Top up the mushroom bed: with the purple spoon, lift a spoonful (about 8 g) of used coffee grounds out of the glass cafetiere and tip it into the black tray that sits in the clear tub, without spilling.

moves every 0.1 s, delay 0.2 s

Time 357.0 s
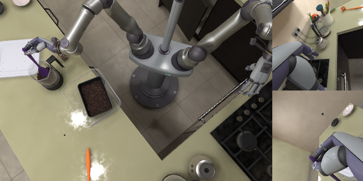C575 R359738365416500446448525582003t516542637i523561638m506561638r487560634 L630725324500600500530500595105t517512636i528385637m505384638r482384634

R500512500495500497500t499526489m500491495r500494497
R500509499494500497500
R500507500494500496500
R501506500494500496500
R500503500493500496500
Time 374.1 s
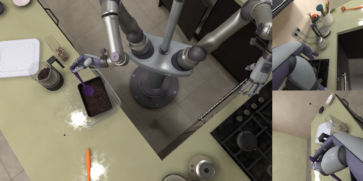C575 R422735340423500437442540571002t517542637i523560638m505560637r487560633 L630725324500600500530500595105t517512636i528385637m505384638r482384634

R518477467510492508500
R521482463512491510500
R523486463512491511500
R525489463512491512500
R526492464512491512500
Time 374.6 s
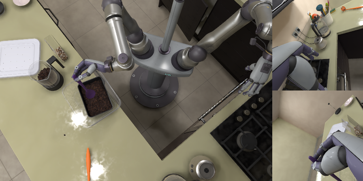C575 R433723322433502426427516567002t517542637i523560638m506560637r487559633 L630725324501600500530500595105t517512636i528385637m506384638r482384634

R526495466512491512500
R526497468512491512500
R527499468512491513500
R528500469512492513500
R529502470512492514500
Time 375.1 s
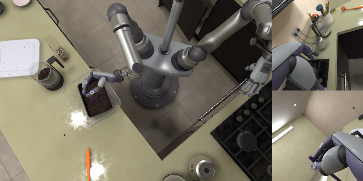C575 R448721303445506417417484554002t517542637i523561638m505560637r487559633 L630725324501600500530500595105t517512636i528385637m506384638r482384634

R529504471511492514500
R530506472511492514500
R532508472511493514500
R533510472511493514500
R533512472510492514500
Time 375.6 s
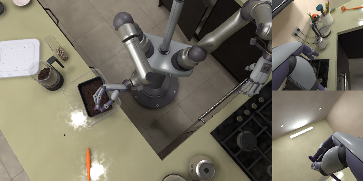C575 R465724287454512412420452535002t517542637i523561638m505560637r487559633 L630725324501600500530500595105t517512636i528385637m506384638r482384634

R534516472509491515500
R535519473509491515500
R536523473509492515500
R536526473509492514500
R535529474508491514500
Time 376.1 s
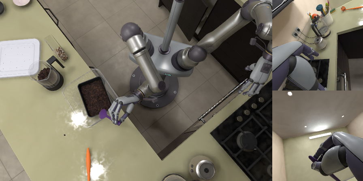C575 R484733272464517408433427513002t517542637i523561638m505560637r488559633 L630725324500600500530500595105t517512636i528385637m506384638r482384634

R535531476508491514500i499481492r500497499
R536535477508491513500
R534536479507492513500
R533540479507493513500
R531540480507493513500
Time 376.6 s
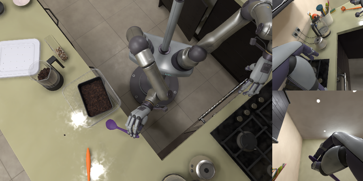C575 R503751259473523406453412492002t517542637i523561638m505560637r488559633 L630725324500600500530500595105t517512636i528385637m505384638r482384634

R531542482507493512500
R529542484506494512500
R529545485506494512500
R526545486505494511500
R523545488504495510500
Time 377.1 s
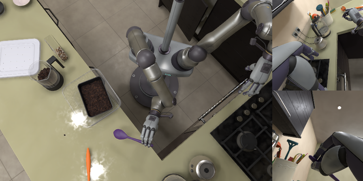C575 R520774249478528407477406477002t517542637i523561638m506560637r488558633 L630725324500600500530500595105t517512636i528385637m506384638r482384634

R519543492504496509500
R515541494503497507500
R510535497502497504500
R505529498501498502500
R502524500
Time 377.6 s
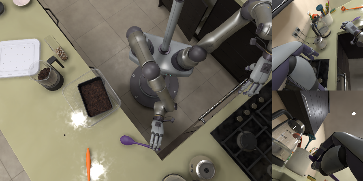C575 R530797245480531407492405470002t517542637i523561638m505560637r488558633 L630725324500600500530500595105t517512636i528385637m505384638r482384634

R501519500
R500513501
R499508500
R500505500
hold
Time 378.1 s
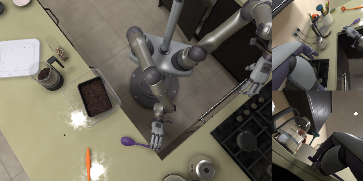C575 R530806245481531407493405470002t516541637i523560638m506561637r487561633 L630725324500600500530500595105t517512636i528385637m506384638r482384634

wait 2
Rt501515495i499491496m500497499r500498499
Rt499500500i500501500m500501500r500501500
Rt500499500
Rt500499500i500502500m500502500r500501500
Rt500499500i500502500m500502500r500502500
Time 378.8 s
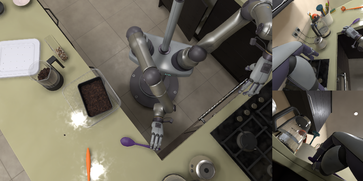C575 R530807245481531407493405470005t516540637i523561638m506562638r487562634 L630725324500600500530500595105t517512636i528385637m506384638r482384634

Rt500498499i500503500m500503500r500503500
Rt501492499i501508500m500508500r499508500
Rt501488499i501513500m500513500r499509500
Rt501485500i502516500m500513500r499512500
Rt500483500i502517500m500514500r499515500
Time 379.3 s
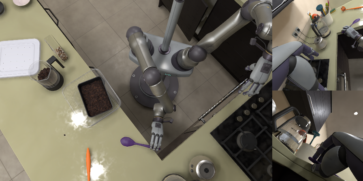C575 R530807245481531407493405470017t516534637i524568638m506568638r487568634 L630725324500600500530500595105t517512636i528385637m506384638r482384634

Rt500483500i502517500m500516500r498520500
Rt500482500i502518500m500518501r499516501
Rt500482500i502518500m500520500r498518501
Rt500484500i502516500m500521500r498517500
Rt500486500i501513500m500519499r498518499
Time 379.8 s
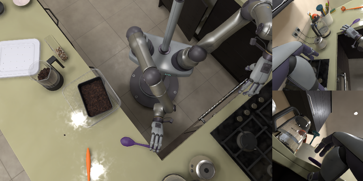C575 R530807245481531407493405470069t517508637i526595638m506593638r485592634 L630725324500600500530500595105t517512636i528385637m505384638r482384634

Rt500488499i501508500r499512499
Rm500506500r499509500
Rt500496499i500505499
Rr500503500
hold
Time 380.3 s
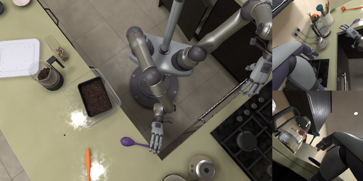C575 R530807245481531407493405470106t516489636i528611638m506615638r483614634 L630725324500600500530500595105t517512636i528385637m505384638r482384634

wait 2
R500500501
R500500503
R501499506
R502499509
R504497513
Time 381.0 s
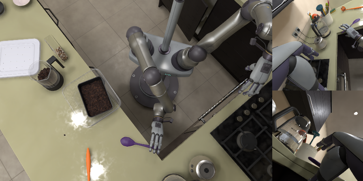C575 R530807246481531407493405470106t516488636i528615637m505616638r482616634 L630725324500600500530500595105t517512636i528385637m505384638r482384634

R506494516
R507489519
R509484520
R512479521
R512475522
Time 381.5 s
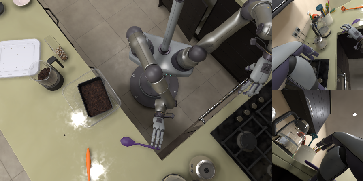C575 R533803255481531407493405470106t516488636i528615637m505616638r482616634 L630725324500600500530500595105t517512636i528385637m505384638r482384634

R512474521
R512477518
R509482515
R506488510
R503493505
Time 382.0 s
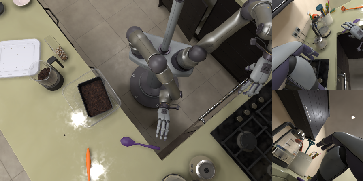C575 R540790265481531407493405470106t516488636i528615637m505616638r482616634 L630725324500600500530500595105t517512636i528385637m505384638r482384634

hold
hold
hold
hold
hold
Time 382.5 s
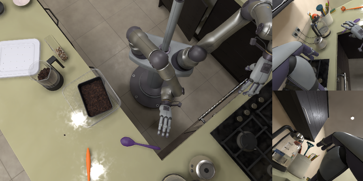C575 R541788268481531407493405470106t516488636i528615637m506616638r482616634 L630725324500600500530500595105t517512636i528385637m506384638r482384634

hold
hold
hold
hold
hold
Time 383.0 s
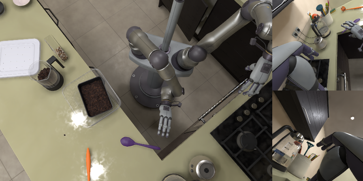C575 R541788267481531407493405470106t516488636i528615637m506616638r482616634 L630725324500600500530500595105t517512636i528385637m506384638r482384634

done
